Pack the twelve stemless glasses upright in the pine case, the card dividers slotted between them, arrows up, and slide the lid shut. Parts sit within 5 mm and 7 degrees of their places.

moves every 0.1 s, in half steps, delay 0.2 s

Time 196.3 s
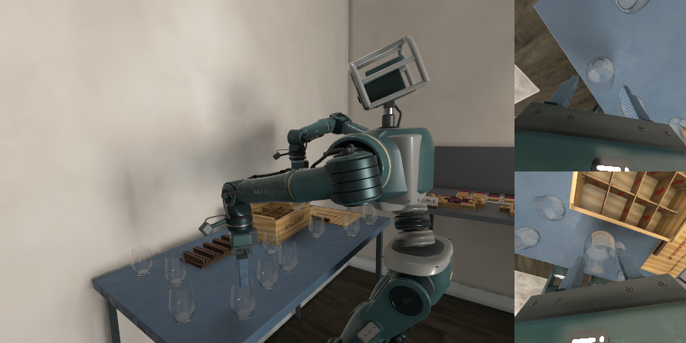C509 R540564537500600506509494599058e594497584 L488592420501600500484500599076e541521369

R455496603507500502500
R455498601507500502500
R456502602507500502500
R459508595507500502500
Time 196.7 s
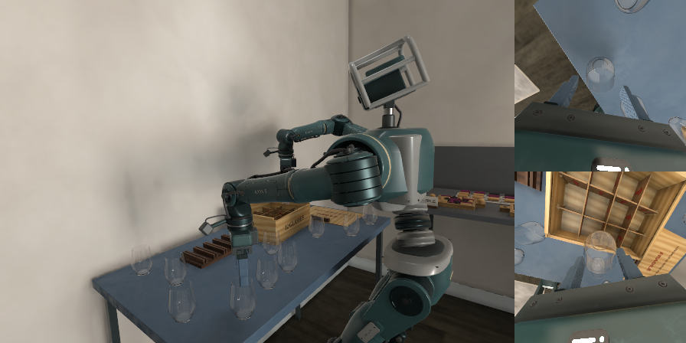C509 R530563559499599511509489599058e597499588 L488592420501600500484500599076e541521369

R468518574506500501500
R479526545
R488524521503500500500
R496516505
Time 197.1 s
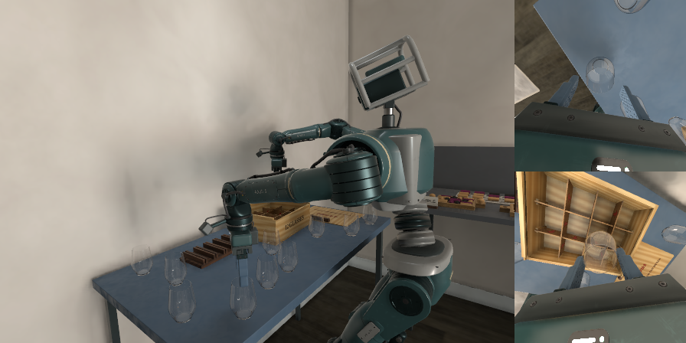C509 R521566580499599515509485599058e595503588 L488592420501600500484500599076e541521369

hold
hold
R500500500
hold
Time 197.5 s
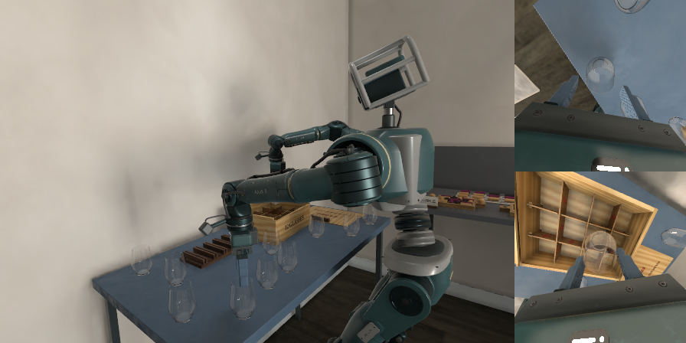C509 R520569582498599516509484598058e594506588 L488592420501600500484500599076e541521369

hold
R503520500 L501516502
R504544502 L501530502
R502560503 L498532501
R501562502 L500526500500502500477
R502554499 L500516500
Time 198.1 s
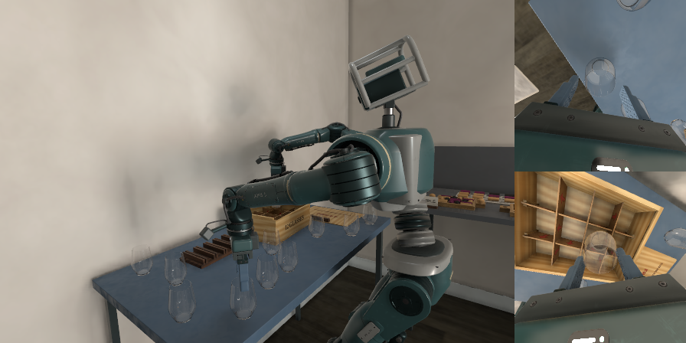C509 R521575582498599516509484598058e594508589 L488596420501600500484500599076e540521370

R502542499
R500528500
R499520498
R500514497e496502498
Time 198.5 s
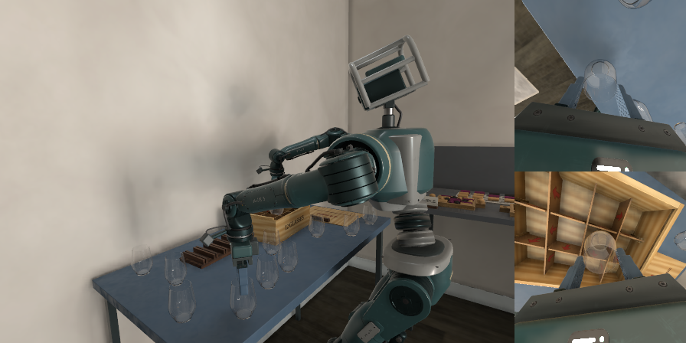C509 R521586582498599516509485598058e593514590 L488599420501600500485500599057e539521370

R501514494e499500498 L500500500500500500494
R499512496e496504498
R500516500497500500500e497508500
R499522506490502500500
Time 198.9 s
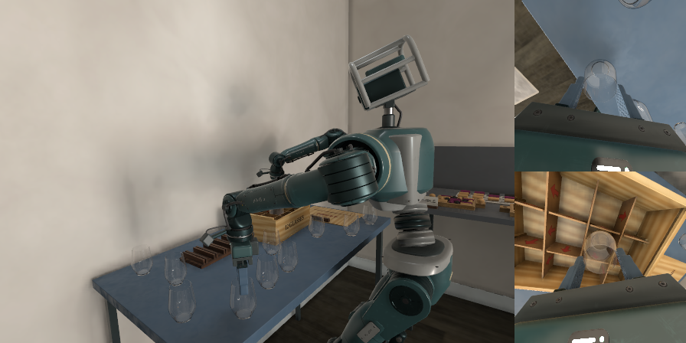C509 R521589582498599516509485598058e592515590 L488599420501600500485500599057e539521370

R498526511483502498500
R498526511480500497500
R499520508483500498500
R500516503490500500500
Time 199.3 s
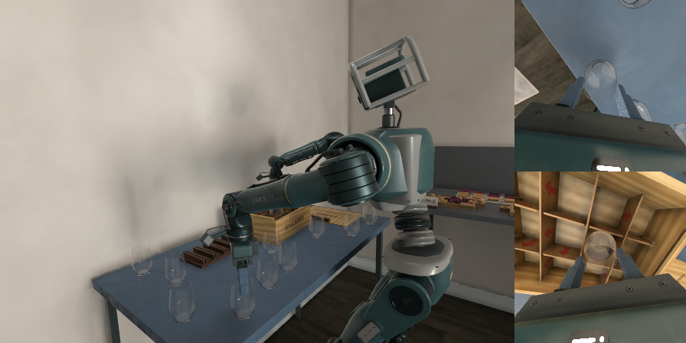C509 R521595583500600507510493599058e592519590 L488599420501600500485500599057e539521370

R500510500
R500504500500500500500
hold
hold
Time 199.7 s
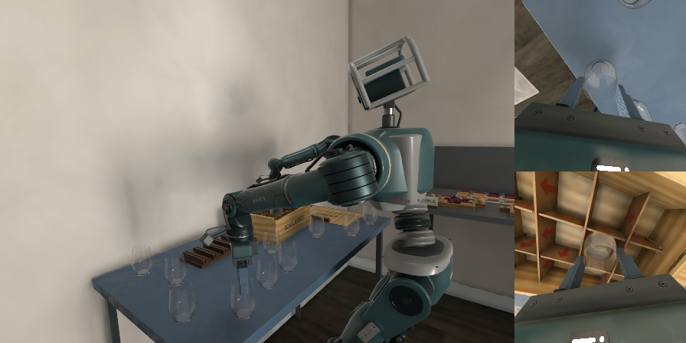C509 R521598583500600500510500600058e592523591 L488599420501600500485500599057e539521370

R501500502500500500510 L500476500
R501500502500500500506 L501452502
L503424510
R500494500 L503406525e502506499
R500476500 L508406544501502502500e485512506
